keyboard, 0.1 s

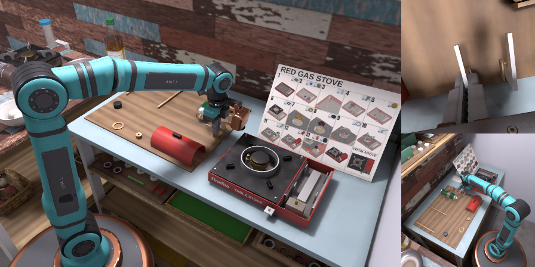R 56 784 975, 0 100 0, 57 0 82, 3. Camera 830, 0 64 77, 100 0 0

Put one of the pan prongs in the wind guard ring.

> r5 x3
